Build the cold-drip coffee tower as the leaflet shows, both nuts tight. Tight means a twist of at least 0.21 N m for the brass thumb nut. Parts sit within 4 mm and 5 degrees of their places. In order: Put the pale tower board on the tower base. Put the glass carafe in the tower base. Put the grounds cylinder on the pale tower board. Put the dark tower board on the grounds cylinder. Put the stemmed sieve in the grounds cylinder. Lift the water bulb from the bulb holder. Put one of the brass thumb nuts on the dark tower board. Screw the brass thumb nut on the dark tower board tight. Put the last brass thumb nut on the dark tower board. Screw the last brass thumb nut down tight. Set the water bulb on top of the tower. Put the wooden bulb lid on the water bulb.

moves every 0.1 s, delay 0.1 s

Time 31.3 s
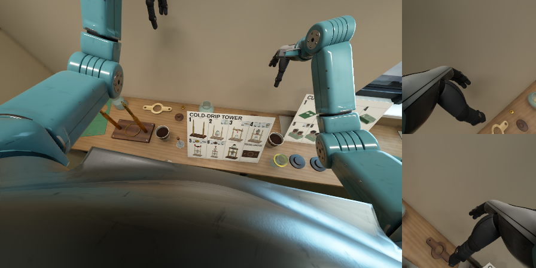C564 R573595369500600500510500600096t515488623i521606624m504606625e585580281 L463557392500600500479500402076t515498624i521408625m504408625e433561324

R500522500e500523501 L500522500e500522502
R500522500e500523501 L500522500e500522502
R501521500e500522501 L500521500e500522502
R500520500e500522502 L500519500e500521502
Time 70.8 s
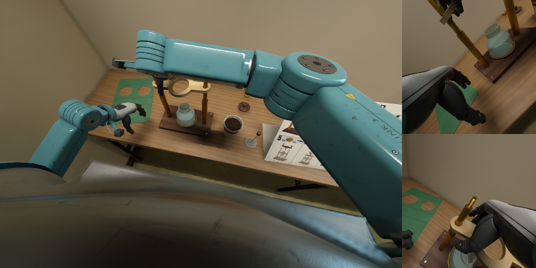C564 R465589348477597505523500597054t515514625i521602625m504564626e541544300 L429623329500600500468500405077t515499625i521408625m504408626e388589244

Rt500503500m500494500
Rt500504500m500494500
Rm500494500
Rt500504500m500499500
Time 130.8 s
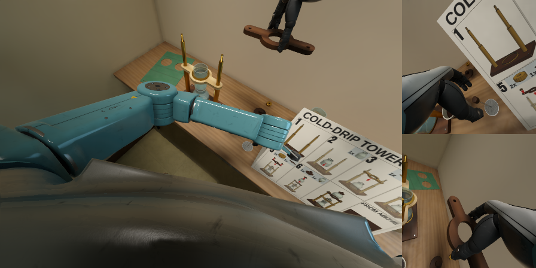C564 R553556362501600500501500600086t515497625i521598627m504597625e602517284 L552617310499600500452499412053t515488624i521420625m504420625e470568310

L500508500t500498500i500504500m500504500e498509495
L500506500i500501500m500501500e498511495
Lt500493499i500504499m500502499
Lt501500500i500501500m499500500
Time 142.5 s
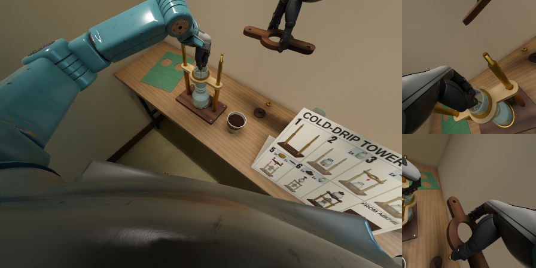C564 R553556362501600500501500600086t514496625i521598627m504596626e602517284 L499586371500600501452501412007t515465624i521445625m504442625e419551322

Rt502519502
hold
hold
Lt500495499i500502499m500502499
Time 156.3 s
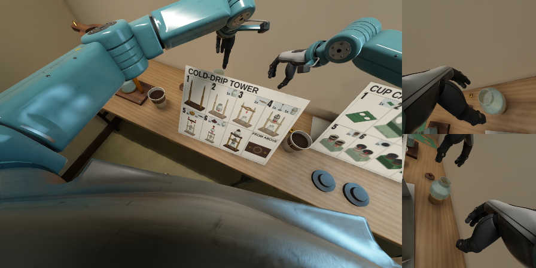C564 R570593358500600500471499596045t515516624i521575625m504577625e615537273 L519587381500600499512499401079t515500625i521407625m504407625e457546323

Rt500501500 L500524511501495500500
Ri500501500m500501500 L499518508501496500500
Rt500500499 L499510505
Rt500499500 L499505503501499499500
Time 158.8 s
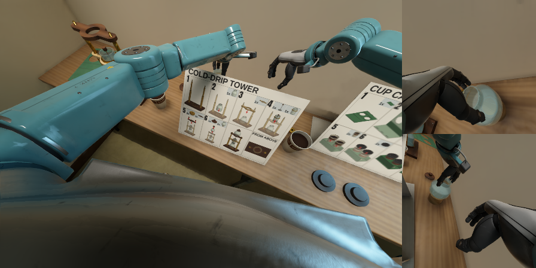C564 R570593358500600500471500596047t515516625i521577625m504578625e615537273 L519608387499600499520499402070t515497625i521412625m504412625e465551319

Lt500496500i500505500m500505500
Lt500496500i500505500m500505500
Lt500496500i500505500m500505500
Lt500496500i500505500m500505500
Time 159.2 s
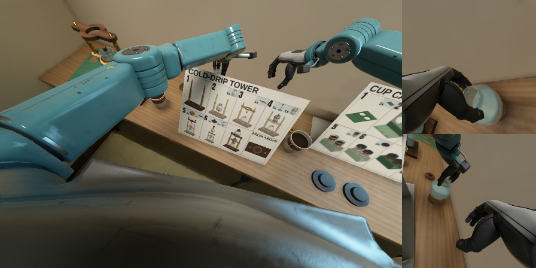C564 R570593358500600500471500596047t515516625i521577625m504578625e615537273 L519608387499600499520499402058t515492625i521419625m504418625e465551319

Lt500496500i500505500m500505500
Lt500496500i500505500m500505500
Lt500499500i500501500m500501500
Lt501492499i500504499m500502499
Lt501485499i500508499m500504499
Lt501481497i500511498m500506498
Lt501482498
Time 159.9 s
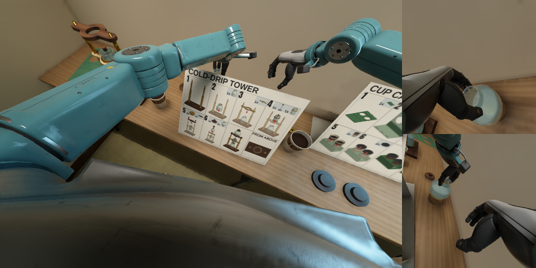C564 R570593358500600500471500596047t515516625i521577625m504578625e615537273 L519608387499600499520500402049t515488624i521424625m504423625e465551319

Lt501480497i499513498m501508498
Lt501481497
hold
Lm500508499
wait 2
Ri500502501m500499500
Rt500494501i499509502m500490497
Rt500484501i496518501m501472479
Rt500478500i495520499m501471463
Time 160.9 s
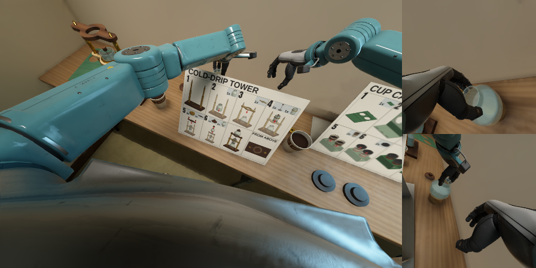C564 R570593358500600500471500596052t515509626i520587627m505564619e615537273 L519608387499600499520500402049t515488624i521424625m504423625e465551319

Rt501482499i495518497m501480458
Rt501486497i498511497m501493472
Rt500493498i499505498
Rm500499495
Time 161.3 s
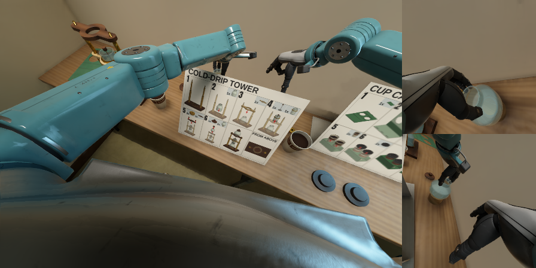C564 R570593358500600500471500596070t516489623i516603625m506544577e615537273 L519608387499600499520500402049t515488624i521424625m504423625e465551319

hold
hold
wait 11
R509501494500497499500t500510501i499496500 L500494500
R519503487500493499500t500515501i499490500 L500487500
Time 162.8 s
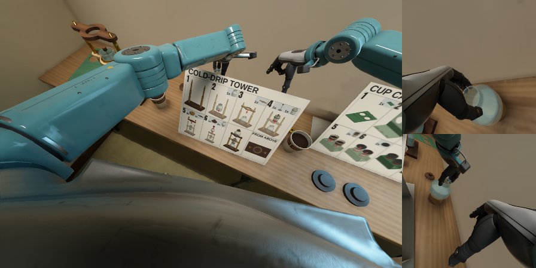C564 R571593358500600500470500595069t515488623i516601625m506544574e615537272 L519608387499600499520500402049t515488624i521424625m504423625e465551319

R529508481500489500500t500515501i500491500 L500479500
R534514477499486501500t500512500 L501472499501501500500e494483506
R536522474499485500500t500513500i500493499 L502464498500503500500e491477507
R535528473500484500500t500512500i500490500 L504456496500506500500e490475508
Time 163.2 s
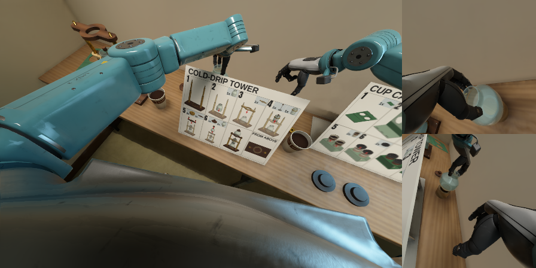C564 R583597350500600500455500589046t515506624i515590626m506543574e622540261 L519599386499600500519500402049t515487624i521424625m504423626e462545321

R533535474500484500500t500505500i500490500 L508452491500509500500e491476507
R529538476500484500500t500503500i500496500 L513450486500512500500e493476505
R524542477500485499500t500498500 L517451482499513500500e497477502
R520544479500486499500t500504499i500495499m500500499 L519452480499513500500e501477500
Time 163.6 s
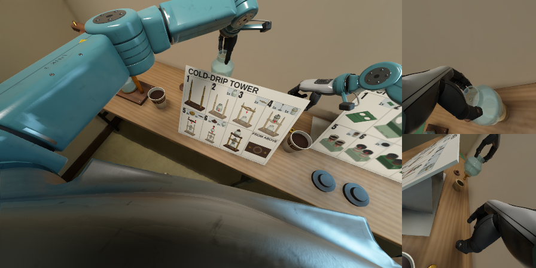C564 R596612339500600500436500577032t515515624i515580626m506543574e624547254 L523579382500600500505500400049t515487624i521424625m504423626e459535324

R516538483500488500500t500501500i500497500m501500500 L519453479499513500500e503476499
R511530487500490500500t500503500i500496500 L519453478500513500500e505476498
R507521491500493499500t500500501i500501500 L519453478500513500500e507476496
R505515493500495499500i500501500 L520453478500513500500e510471494
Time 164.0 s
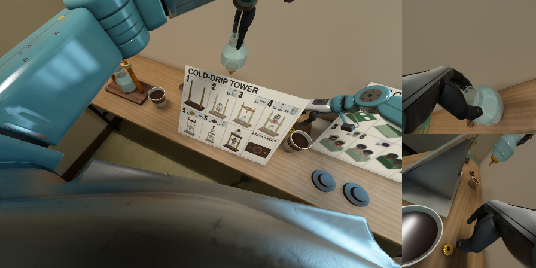C564 R602627332500600500424500565029t515516624i515576625m507543574e623553253 L531560373500600500486500401049t515487624i521424625m504423626e461525323

R504510495 L520454478499513500500e510463491
R502506497500499500500m499500500e500501500 L520454478499513500500e509458488
Re499501501 L519453479500513500500e509457483
Rt500500499 L518454479500512500500e511459480
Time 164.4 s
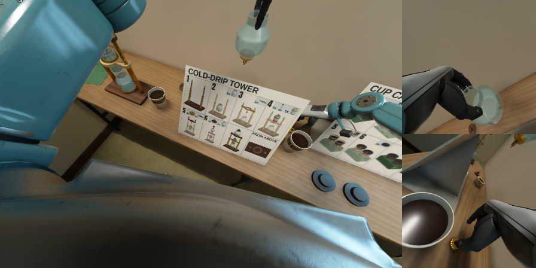C564 R603631330501600500422501563030t515516625i515577625m506543574e623554253 L540541364499600500468499405049t515487624i521424625m504423626e465509318

L515461483500510499500e510468482
L512470487500508499500
L508478491500506500500
L506483493500505500500
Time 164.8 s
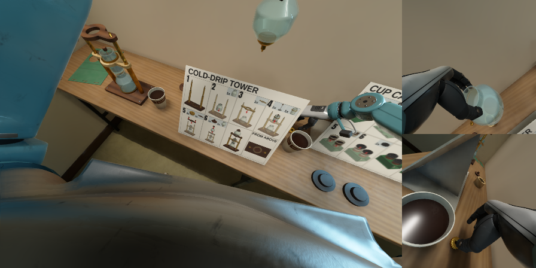C564 R603631330501600500422501563030t515516624i515577625m506543574e623554253 L546526357500600500455500411049t515487624i521424625m504423626e469500311

L504489496
L502494498
L500497499500500500500
hold
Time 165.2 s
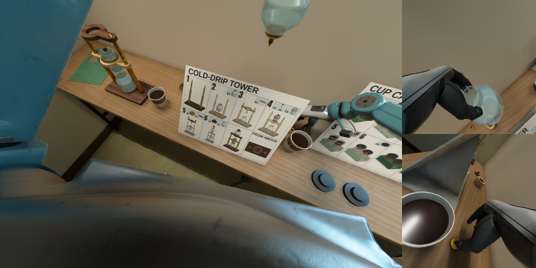C564 R603631330501600500422501563030t515516624i515577625m506543574e623554253 L547522356500600500452499412049t515487624i521424625m504423626e471499310

L500499500
hold
hold
hold
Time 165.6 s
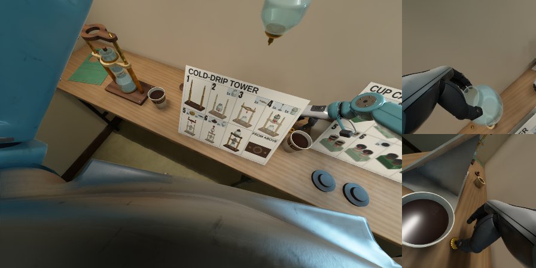C564 R603631330501600500422501563030t515516624i515577625m506543574e623554253 L547522356500600500452500412049t515487624i521424625m504423626e471499310

R504504499 Lt500481498m501508498
R508508499500499500500
R510514499500499501500
R510518499
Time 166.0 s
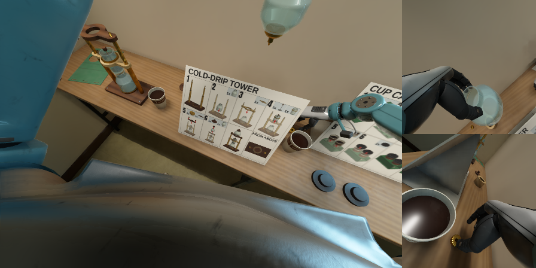C564 R605633330500600500422500562030t515516624i515577625m506543574e622556254 L547522356500600500452500412049t515488625i521424625m504423626e471499310

R507517499
R503514499
R501511499
R500509500
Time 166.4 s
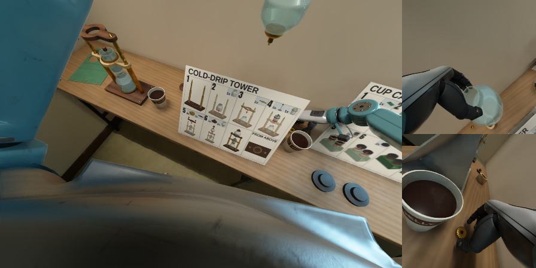C564 R608640330500600500421500562030t515516624i515577625m506543574e619560255 L547522356500600500452500412049t514488625i521424625m504423626e471499310

R499506501
R500504500
hold
R500501500
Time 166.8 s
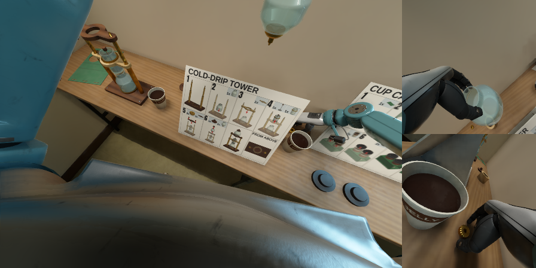C564 R608642330500600500422500562030t515516624i515577625m506543574e619561256 L547522356500600500452500412049t514488625i521424625m504423626e471499310

hold
hold
hold
Rt500505500i500495500
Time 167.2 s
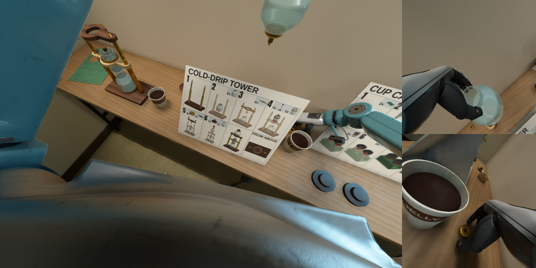C564 R608642330500600500422500562030t515516624i515577625m506543574e619561256 L547522356500600500452500412049t514488625i521424625m504423626e471499310

hold
Ri500495500
Rt500503500i500495500
Rt500503500i500495500
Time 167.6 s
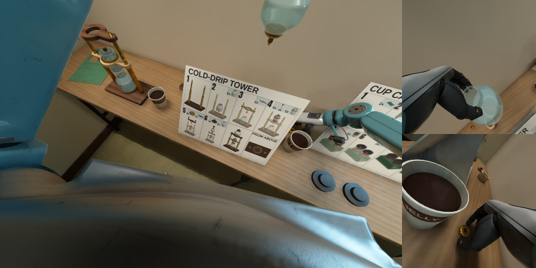C564 R608642330500600500422500562023t515521624i515573626m506543574e619561256 L547522356500600500452500412049t514488625i521424625m504423626e471499310

Rt500503501i500494500
Rt500503501i500494500
Rt500504500i500494500 Lt502480497
Rt500506500i500494500
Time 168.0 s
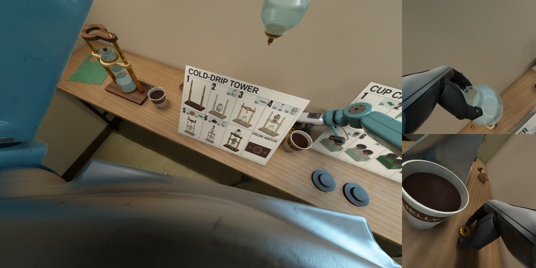C564 R608642330500600500422500562017t515524625i516567626m506543574e619561256 L547522356500600500452500412049t515488625i521424625m504423626e471499310

Rt500506500i500494500
Rt500502499i500496499
Rt500506498i501492497m500500499
Rt501511497i502488496m501500497
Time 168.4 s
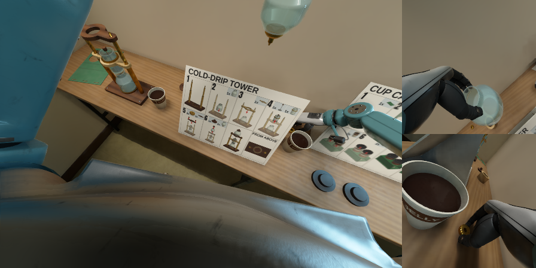C564 R608642330500600500422500562014t515526625i515565626m506543574e619561256 L547522356500600500452500412049t515488625i521424625m504423626e471499310

Rt501509498i501491498
Rt500506499i500496499m500500497
Rm500500497
Rm500500497
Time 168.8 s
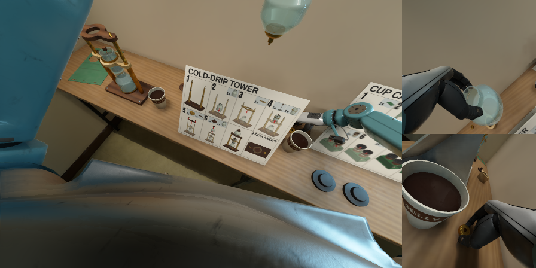C564 R608642330500600500422500562013t515526625i515563625m506544570e619561256 L547522356500600500452500412049t515488625i521424625m504423626e471499310

R500499500m500500497
R500494500
R500488500i501495499m500501498
R499481501500503500500
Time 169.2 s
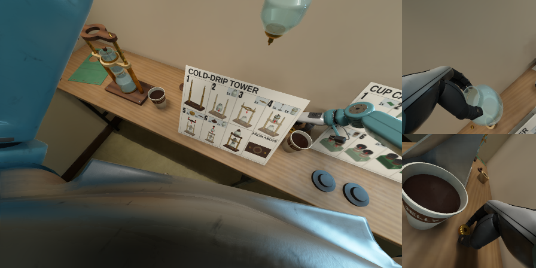C564 R608640330500600500422500562013t515526625i515564625m507544567e620560255 L547522356500600500452499412049t515488625i521424625m504423626e471499310

R496476502500507500500
R492468506500511500500e512477490
R488462509500514500500
R485457514500517501500t501507498i501493498m500500499
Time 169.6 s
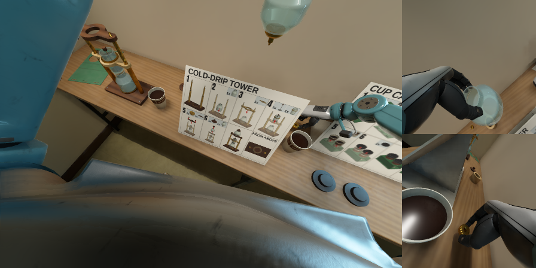C564 R605627332500600500431500573014t515526625i515564626m507545567e624551251 L547522356500600500452499412049t515488625i521424625m504423626e471499310

R482455517500518501500t501508498i501492498m500500498
R481455520500519501500t501509498i501491498m500500498
R480456522500519500500t500510498i501490497m500500498
R480457525500519500500t501511497i502489496m500500498
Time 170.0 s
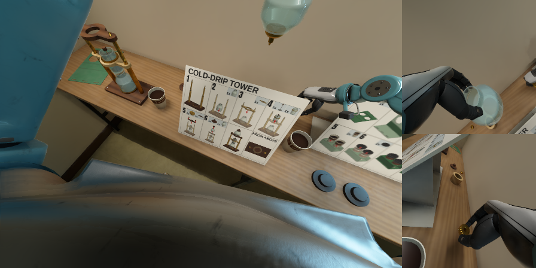C564 R597608340500600500453500588013t515527624i515564626m507545564e625543252 L547522356500600500452500412049t515488625i521424625m504423626e471499310

R480460527500518500500t501512497i502488496e493482521 Lt500480497m501508497
R483468525500516501500i502489497
R486477521500513501500t501508498i501492498
R489486517500509500500t500505499i500495499
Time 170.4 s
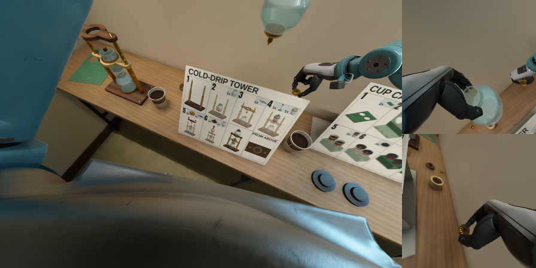C564 R590595351499600500474500597013t515527624i516564625m507545563e623537261 L547522356500600500452500412049t515488625i521424625m504423625e471499310

R491491513500506500500m500500501
R494496507m500500502
R498499502500501500500
R500500500
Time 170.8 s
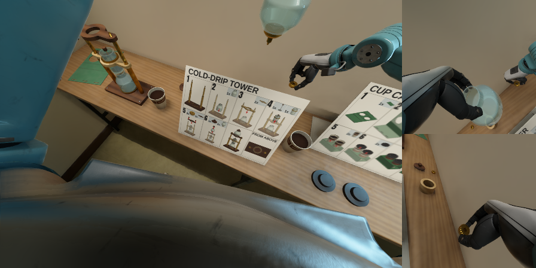C564 R588593354500600500480500598013t515526624i515564625m507545564e621537264 L547522356500600500452500412049t515488625i521424625m504423625e471499310

hold
R500500500
B501504504
B505515515
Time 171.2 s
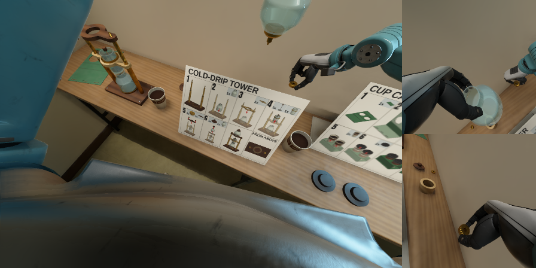C564 R587593355499600500480500598013t515526624i515564625m507545565e620537264 L547522356499600500452500412049t515488625i521424625m504423625e470499310

B509529530
B513542544
B515550553
B516553556
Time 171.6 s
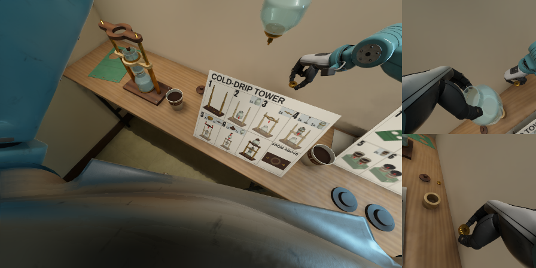C564 R588593354499600500480500598013t515526624i515564625m507545565e620537264 L547522356500600500452500412049t515488625i521424625m504423625e471499310

B515551553
B514544546
B510533535
B506518520
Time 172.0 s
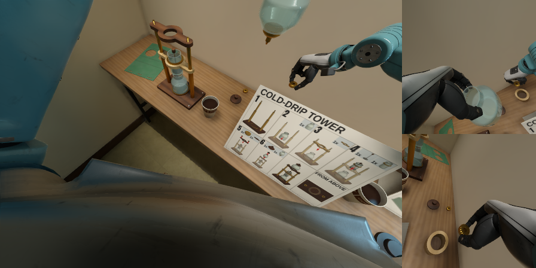C564 R588593354500600500480500598013t515526624i515564625m507545565e621537264 L547522356500600499452500412049t515488625i521424625m504423625e472499309

B503507509
B508509512
B517521525
B526533539
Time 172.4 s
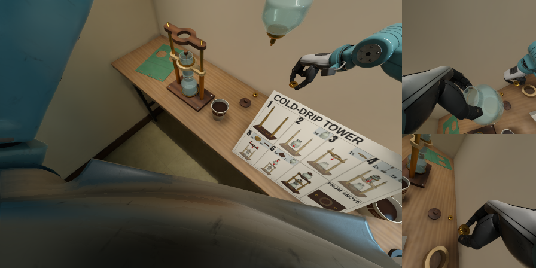C564 R587593355499600500480499598013t515526624i515564625m507545565e619537266 L547522355499600500451500413049t515488625i521424625m504423625e469499311

B531542549
B534546553
B533545552
B530540547
